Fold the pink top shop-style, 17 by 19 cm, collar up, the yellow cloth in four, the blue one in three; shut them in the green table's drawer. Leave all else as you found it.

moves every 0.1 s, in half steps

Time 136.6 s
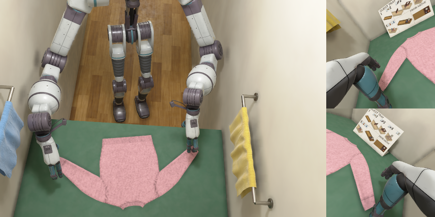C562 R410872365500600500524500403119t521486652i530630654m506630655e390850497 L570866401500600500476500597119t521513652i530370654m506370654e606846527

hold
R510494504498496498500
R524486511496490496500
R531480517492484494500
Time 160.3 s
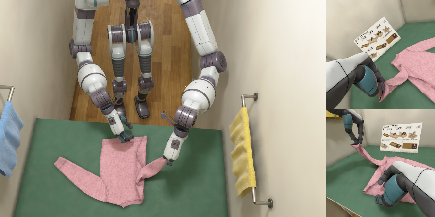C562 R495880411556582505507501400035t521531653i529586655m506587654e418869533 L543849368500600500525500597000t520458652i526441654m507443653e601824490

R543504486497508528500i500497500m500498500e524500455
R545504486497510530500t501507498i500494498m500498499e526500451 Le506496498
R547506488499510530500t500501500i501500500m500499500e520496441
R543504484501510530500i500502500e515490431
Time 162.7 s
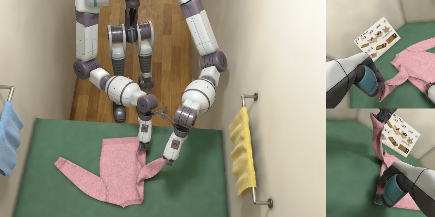C562 R516891402500600499483500402030t521532653i530583655m506583654e432863498 L543849368500600500525500597000t520458652i526441654m507443653e601823490

R494502500500494500500
R488502500500488500500m500501500
R484502497500486500500
R484502497500486500500
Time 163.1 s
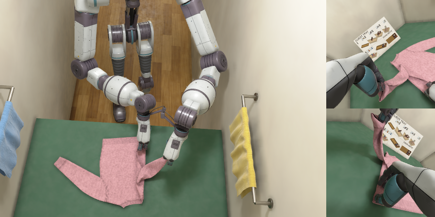C562 R515891402500600499488499401030t522532653i530583655m506583654e428862498 L543849368500600500525500597000t520458652i526441654m507443653e601823490

R484500499500486500500t500501500
R484500499500486500500
R484500497500486500500
R486500497500486498500t499500500
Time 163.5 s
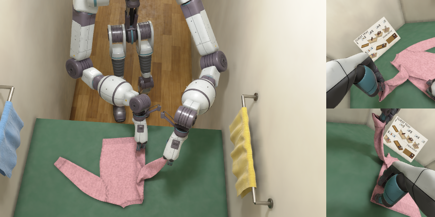C562 R511891401500600499500499400029t522533653i530583654m506584654e421861497 L543849368500600500525500597000t520458652i526441654m507443653e601823490

R484502497500486498500
R484502497500486500500
R484500499500486500500
R486500499500484500500t499499500
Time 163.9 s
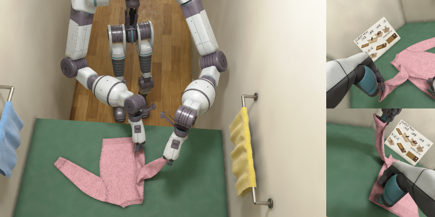C562 R508891401500600499511499401029t522533653i530583654m506584654e415859497 L543849368500600500525500597000t520458652i526441654m507443653e601823490

R486502499500484500500
R486500497500486500500
hold
hold
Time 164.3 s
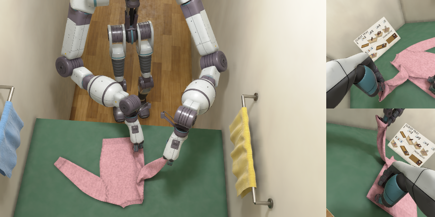C562 R505891401500600499520499402030t521533653i530583654m506584654e409858496 L543849368500600500525500597000t520458652i526441654m507443653e601823490

R500502500
Rt499499501
hold
hold
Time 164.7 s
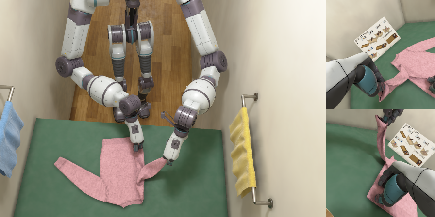C562 R505891401500600500520500402030t521533654i530583654m506584654e409858496 L543848368500600500525500597000t520458652i526441654m507443653e601823490

Le488512502
Rt499499500 Le468530505
Le450544506
Le442544506
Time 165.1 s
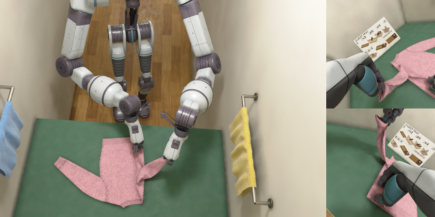C562 R505891401500600500520500402030t521533654i530583654m506584654e409858496 L543849368500600500525500597000t520458652i526441654m507443653e595829491

Le438542505
Rt499499499 Le436538505
Le434534503
Le452524502
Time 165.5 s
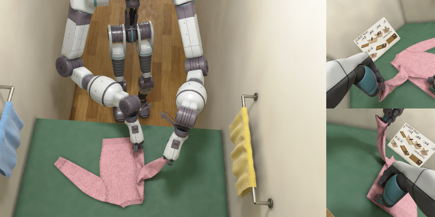C562 R505891401500600500520500402030t521533653i530583654m506584654e409858496 L543849368499600500525500597000t520458652i526441654m507443653e582838492

Rt500499500
hold
Rm500499500
hold
hold
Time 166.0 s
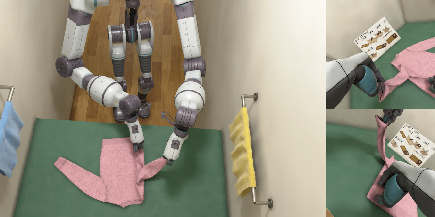C562 R505891401500600500520500402030t521532653i530583655m506583654e409858496 L543849368500600500525500597000t520458652i526441654m507443653e579839492

hold
L512506506498500494500e522496509
Rt500500501 L525512515496500488500e533500517
L533518519497500486500e531506523
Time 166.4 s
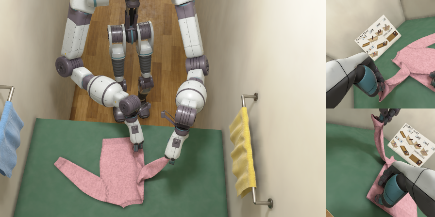C562 R505891401500600500520499402030t521532653i530583655m506583654e409858496 L546849369505600498524500597000t520458652i526441654m507443653e583838494

Rm500501500 L531522521497500486500
L535524521497500482500
L535528523495500480500
L537534524495500480500
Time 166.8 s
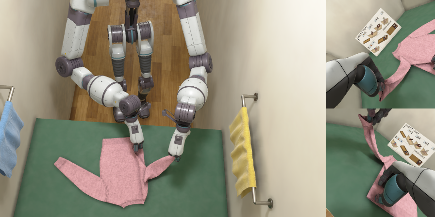C562 R505891401500600500520500402030t521533654i530583655m506583654e409858496 L555856374520598495525500597000t520458652i526441654m507443653e588841500

Rt500499500 L535538523495500480500
L535542523495500478500
L531546523495500480500
L529546521495500482500
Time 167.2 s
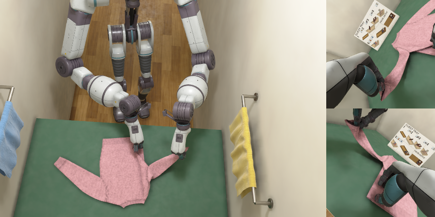C562 R505891401500600500520500402030t521533654i530583655m506584654e409858496 L563865379534594491525500597000t520458652i526441654m507443653e593844509

L523544521497500482500
Rt501499499 L521544517497500484500
L517542515497500486500
L514540513497500486500
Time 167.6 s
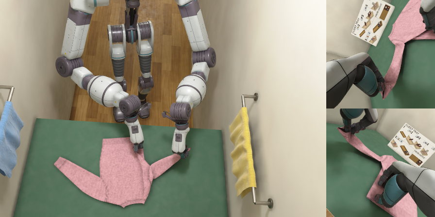C562 R505891401500600500520500402030t522532653i530583655m506584654e409858496 L567873383544589489525500597000t520458652i526441654m507443653e596847515

L512532510496500488500
Rt500501500i500499500 L508520506
Rt500505499i500496499m500498499
Rt500507499i500495499 L500500500
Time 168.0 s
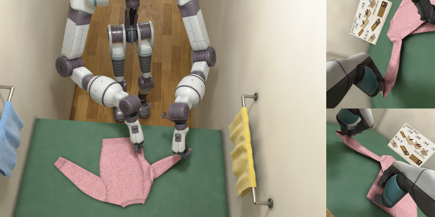C562 R505891401500600499520499402027t522535652i530581654m506583654e409858496 L569877384548587487525500597000t520458652i526441654m507443653e596848518

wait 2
Rt500501500
Rt500499500
Rt500499501m500499501
Rt500497501i500501501 L496492494
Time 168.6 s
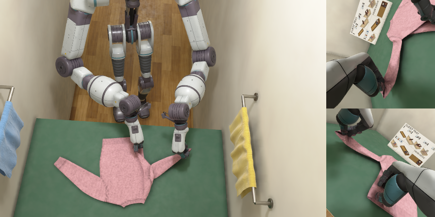C562 R505891401500600500520499402022t522538652i530579654m506582654e409858496 L569878384548587488525500597000t520458652i526441654m507443653e596848518

L491480484500500504500
L485468473502500506500
Rm500499500 L483466471504500508500
L479464469504500508500
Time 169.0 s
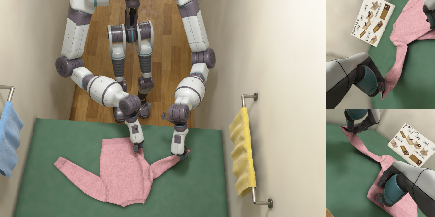C562 R505891401500600499520499402024t522536653i530580655m506581654e409858496 L566872379545589489525500597000t520458652i526441654m507443653e594846512

L477464469502500508500
L475460467502500510500
L471458469502500510500
L467454469502500510500
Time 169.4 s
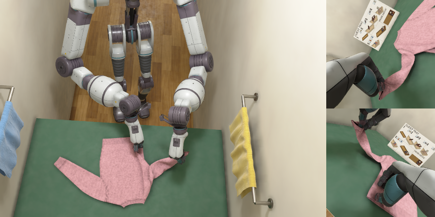C562 R505891401500600499520499402024t522536653i530580655m506581654e409858496 L561863372538592490525500597000t520458652i526441654m507443653e590842503

L463456470504500512500
L459452472504500512500
Rt500499501 L455450476503500514500e480474457
L451448478503498514500e498460454
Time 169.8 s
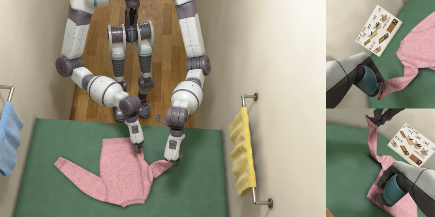C562 R505891401500600500520499402024t522536653i530580655m506581654e409858496 L551853367530595492525500597000t520458652i526441654m507443653e584838494

L447444480503496514500e498458454
Ri500499500m500499500 L443440480503494516500e502452452
L439444480503494516500e492458454
L441450480503496516500e474468461
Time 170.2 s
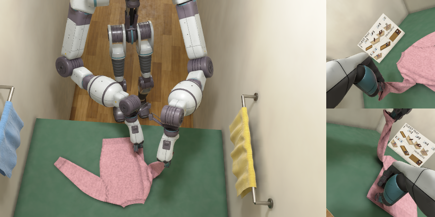C562 R505891401500600499520499402023t522536653i530579655m506580654e409858496 L539841362519598496521500598000t520458652i526441654m507443653e584828483

Rt499500500m500499500 L437462483503496516500e475470465
Ri500499500 L437470483501496514500e485468467
L441486486502494512500e475480473
Rm500499500 L441496486502494510500
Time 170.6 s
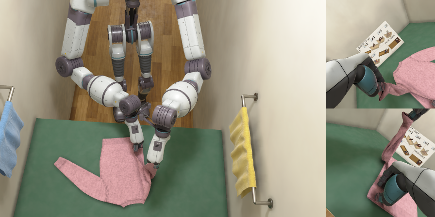C562 R505891401500600500520500402022t521537653i530579655m506580654e409858496 L525835359509600498517500599000t520458652i526441654m507443653e578822477

L440498488500494508500
L440500490500494506500
Ri500499500 L444500492500494504500
L448500494500494504500
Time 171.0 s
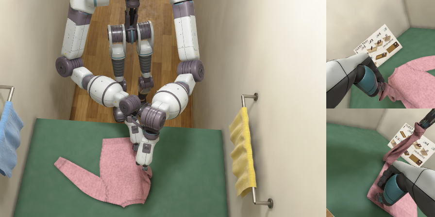C562 R505891401500600500520500402022t521536653i530579655m506579654e409858496 L512835356504600499513500599000t520458652i526441654m507443653e569822473

Rt500501500 L450502496500494504500
Rm500499500 L452502496500494504500
L452500496500496504500
Ri500499500 L462502496500496504500
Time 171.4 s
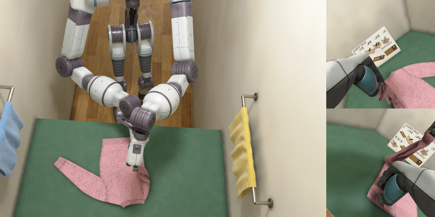C562 R505891401500600500520500402021t521537653i530578655m506578654e409858496 L501835355501600500508500600000t520458652i526440654m507443653e561821471

L480502497
hold
Ri500499500
Rm500499500
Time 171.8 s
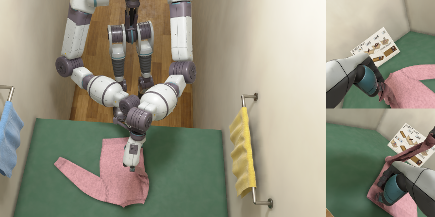C562 R505891401500600500520500402021t521537653i530578655m506578654e409858496 L498835355500600500507500600000t520458652i526440654m507443653e559821471

Rt500501500
R498498500
R498484500t500498500i500502500m500503500
R496466500t500492500i500508500m500509500e491492486
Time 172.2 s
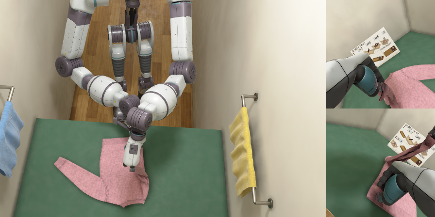C562 R505891401500600500520500402020t521538653i530578655m506577654e409858496 L498835355500600500507500600000t520458652i526440654m507443653e559821471

R494456500t500489500i500512500m500512500
R492456500t500491500
R494458500m500505500
R494460502
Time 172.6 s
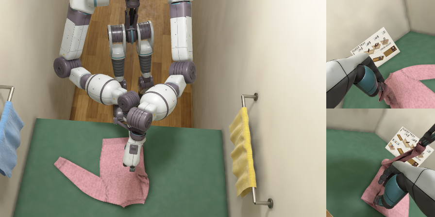C562 R504880401500600499520499402042t521527653i530590655m506590655e408856492 L498835355500600500507500600000t520458652i526440654m507443653e559821471

R496476500
hold
R500500500
hold
hold
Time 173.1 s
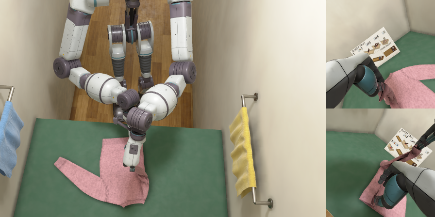C562 R503877401500600500520500402043t521526653i530590655m506590655e407855491 L499835355500600500507500600000t520458652i526440654m507443653e559822471

R496500496
R484502487502498502500e498498500
R469502477504496504500e496498500
R453502466506494506500e494498500
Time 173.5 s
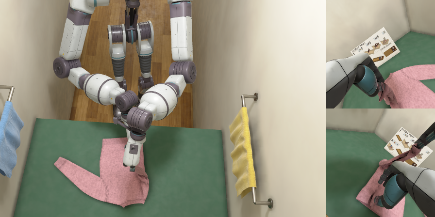C562 R500877398499600501522501402043t521526653i530590655m506590655e407855491 L499835355500600499507501600000t520458652i526440654m507443653e559821471

R436504455506490506500e494498500
R422502449506488506500e492498500
R408500444508488506500e492496500
R394500444508486506500e492496500
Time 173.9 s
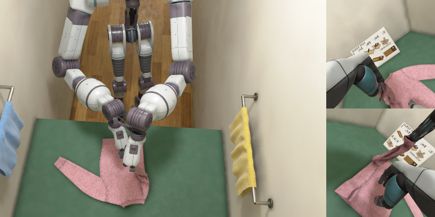C562 R486878389494600505528507404043t521526653i530590655m506590655e405854491 L499835355500600500507500600000t520458652i526440654m507443653e559822471

R384498443508484504500e490496500
R378502449506482502500e488496502
R374498451504482498500e488496502
R372494457500482496500e488496502
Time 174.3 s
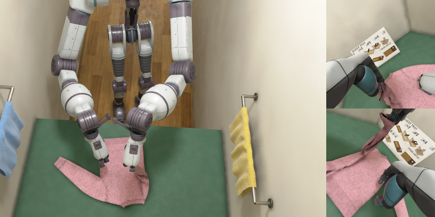C562 R457877376492599510542512410043t521526653i530590655m506590655e403853491 L499835355500600499507501600000t520458652i526440654m507443653e559821471

R373498465498482496500e488498504
R379498473496482496500e488498504
R389494478494484494500e490496502
R401496484492486494500e490496502
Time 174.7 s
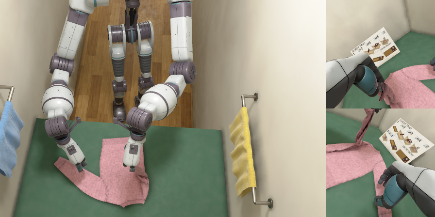C562 R431876369496600507554508416043t521526653i530590655m506590655e400853492 L499835355500600499507501600000t520458652i526440654m507443653e559821471

R412498488492488496500e492498504
R428498491492490496500e492498502
R446496494494494498500e494498500
R464498497496496498500e496500500
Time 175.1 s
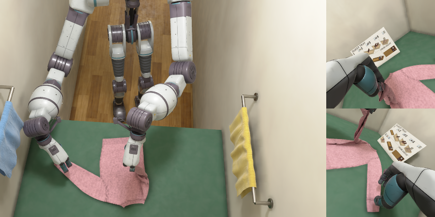C562 R416876367500600501560501420043t521526653i530590655m506590655e398852492 L498835355500600500507500600000t520458652i526440654m507443653e559821471

R482500499e498500502
hold
hold
hold
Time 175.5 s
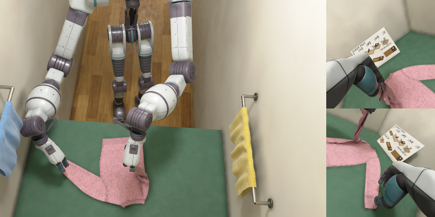C562 R412875367500600500561500421043t521526653i530590655m506590655e398852492 L499835355500600499507501600000t520458652i526440654m507443653e559821471

hold
hold
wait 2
R500500498
hold
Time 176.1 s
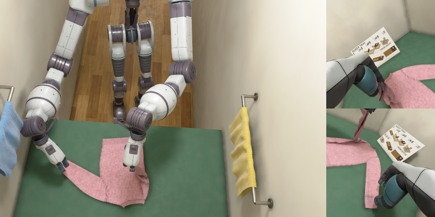C562 R412876367500600500561500421043t521526653i530590655m506590655e398852492 L499835355500600500507500600000t520458652i526440654m507443653e559821471

hold
hold
hold
R500504500 L500508512500496500500
R500508500 L499516522500490500500
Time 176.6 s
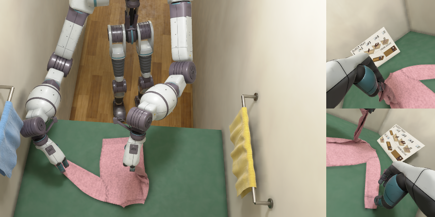C562 R412876367500600500561500421043t521526653i530590655m506590655e398852492 L498836356500600499506501600000t520458652i526440654m507443653e559822472

R502510502500498500500 L501522528500486500500
R502510500 L501518528500486500500
R500512500 L501522528502486500500
R500514500500498500500 L501526528502486500500e503520518
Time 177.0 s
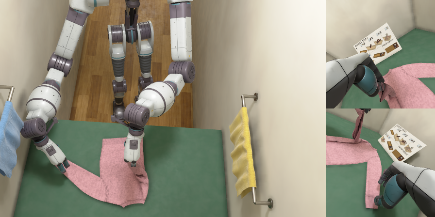C562 R413878367500600500562500422043t521526653i530590655m506590655e398852493 L499840362500600500496500600000t520458652i526440654m507443653e559828476

R500514500 L499528530500484500500
R500514500500498500500 L501528532500484498500
R500514500 L501534534500486498500
R500512500500498500500 L499536532500488500500
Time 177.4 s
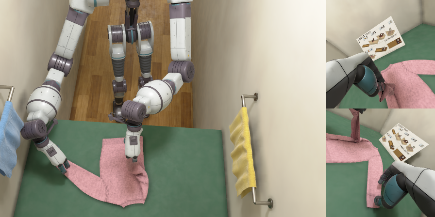C562 R413881367500600500563500423043t521526653i530590655m506590655e398852493 L499846368500600500486500599000t520458652i526440654m507442653e559834481

R500510500 L499538534502490500500
R500508500 L501540534502490500500
R500504500 L503546534500490500500
L503546534500490500500
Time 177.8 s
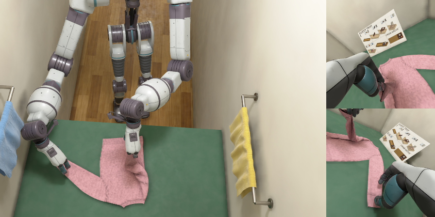C562 R413883367500600501564500423043t521526653i530590655m506590655e399853493 L499854375500600500478500597000t520458652i526440654m507442653e559840488

L501548534500488498500
L501546532500488498500e503524528
L501546532500490500500
L503546532502492500500
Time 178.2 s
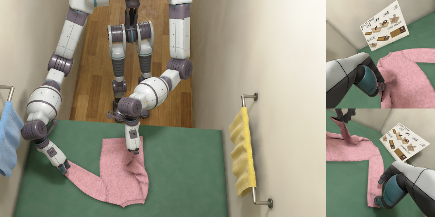C562 R413883367500600501564500423043t521526653i530590655m506590655e399853493 L499866383500600499469501595000t520458652i526440654m507442653e560846495

L499542532502492500500
L499540530500494500500
L499540528500494500500
L501538526500494500500
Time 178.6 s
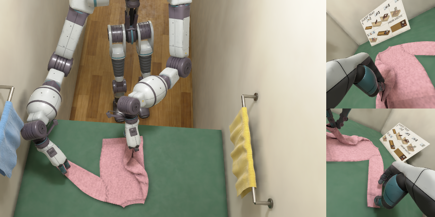C562 R413883367500600500564500423043t521526653i530590655m506590655e399853493 L499875390500600500464500593000t520458652i526440654m507442653e559851502

L501536522500494500500
L503534520
L501532518500496500500e505508516
L501530516500496500500
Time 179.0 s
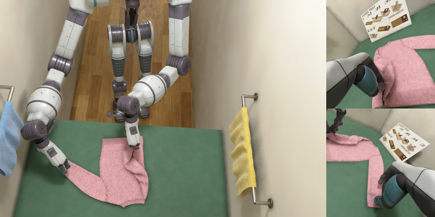C562 R413883367500600500564500423043t521526653i530590655m506590655e399853493 L499883395500600500461500592000t520458652i526440654m507442653e560854507

L502530512
L502530510
L500518506
hold
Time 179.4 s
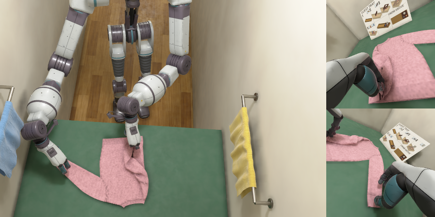C562 R413883367500600500564500423043t521526653i530590655m506590655e399853493 L499888397500600500460500592000t520458652i526440654m507442653e560856510

hold
hold
hold
hold
R500514500 Lt503479493i503514494m499503498
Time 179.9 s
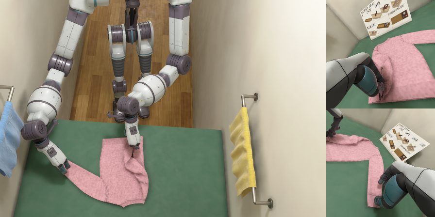C562 R413883367500600500564500423043t521526653i530590655m506590655e399853493 L499888397500600500460500592000t520458652i526440654m507442653e560856510

R500526502 Lt502489497i503501499m499493500
R500530502 Lt501501501i502486501m499488501
R500526500 Lt500507501i500481501m500482502
R500522500 Lt500510502i499481500m500486501
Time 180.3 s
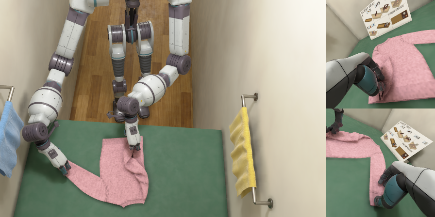C562 R413889367500600500564500423043t521526653i530590655m506590655e399853494 L499888397500600500460500592007t522458652i530430654m506431654e560856510

R500518500 Lt500506501i499490500m500490501
R500512500 L502492500i499497500
R500510502 L502484500i500501500
R500508500 L500480500
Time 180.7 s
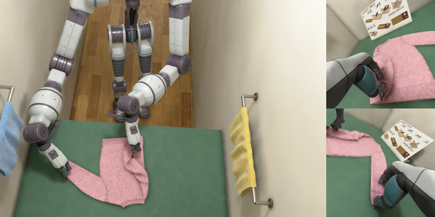C562 R413891367500600500564500423043t521526653i530590655m506590654e400854495 L500886397500600500460500592023t521464653i530420654m506421655e560856510

Ri500500499 L498482500
L500482500
Rt501499500 L500482500
hold
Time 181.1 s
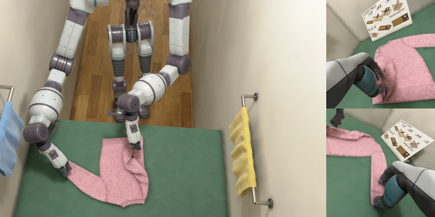C562 R413892367500600500564500423044t521526653i530590654m506590654e400854495 L500882397500600500460500592022t521464653i530421654m506421655e560855509

L498496498
hold
hold
R500506500t501501500m500499500 L504490490500504500500
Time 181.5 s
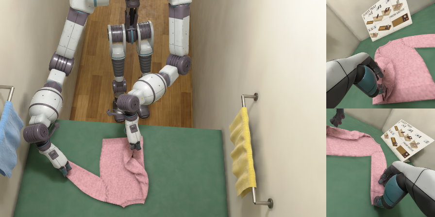C562 R413892367500600500564500423044t521526653i530590654m506590654e400854495 L499882397500600500460500592022t521464653i530421654m506421655e560855508

R502506496t500505500i500496500m500495500 L507480480500508500500
R504506494 L509474474500512500500
R504506494m500495500 L511476472500514500500
R504506494t501500500i500496500m500495500 L513474469500514500500
